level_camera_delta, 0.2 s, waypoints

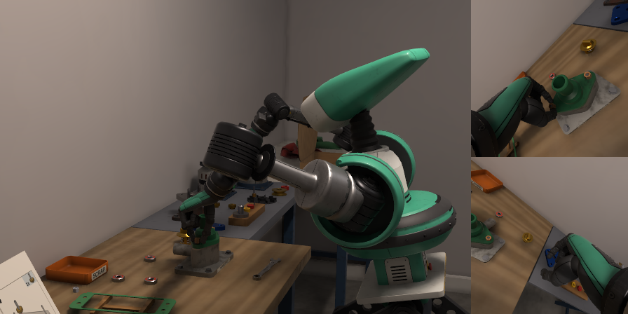R 15 371 1856, 1 100 -1, -95 1 30, 14, tips 15 26 124, 15 67 125, 6 44 74, -10 40 66, -21 39 60. L -90 486 1605, 0 100 -1, 89 0 -46, 5, tips 14 -32 124, 17 -61 125, 6 -44 67, -10 -40 59, -22 -40 54. Base. Camera 575, 0 17 99, 100 -1 0

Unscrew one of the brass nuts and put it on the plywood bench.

R500500500500500500501t500500500i500500500m500500499r500500500l500500500 L499499500500550500501t500501500i499500500m500500502r500500502l500500502 B500500500
